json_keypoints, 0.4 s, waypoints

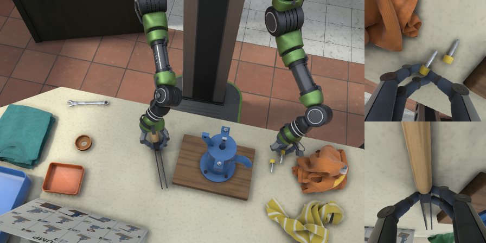R 519 -122 31, 31 15 -94, -38 93 2, 16, tips 0 -17 145, 12 16 146, -12 16 146. L 450 352 26, 6 0 -100, 40 -91 2, 0, tips 0 10 144, 12 -16 147, -12 4 142. Camera 1038 64 1277, -45 -8 -89, -18 98 1
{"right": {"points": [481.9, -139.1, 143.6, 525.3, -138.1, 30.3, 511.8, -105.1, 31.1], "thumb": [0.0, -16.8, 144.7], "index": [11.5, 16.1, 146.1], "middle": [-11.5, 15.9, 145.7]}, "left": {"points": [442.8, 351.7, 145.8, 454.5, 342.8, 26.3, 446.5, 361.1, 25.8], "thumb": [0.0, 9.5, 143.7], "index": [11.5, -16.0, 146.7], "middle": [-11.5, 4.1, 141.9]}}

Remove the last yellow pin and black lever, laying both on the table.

{"right": {"points": [480.8, -138.5, 135.3, 521.4, -131.3, 22.0, 513.0, -110.6, 22.5], "thumb": [0.0, -14.4, 143.8], "index": [11.5, 13.6, 145.0], "middle": [-11.5, 13.5, 144.8]}, "left": {"points": [441.5, 351.3, 137.3, 453.9, 342.1, 17.9, 445.9, 360.4, 17.3], "thumb": [0.0, 7.6, 142.8], "index": [11.5, -13.0, 145.7], "middle": [-11.5, 4.5, 141.4]}}
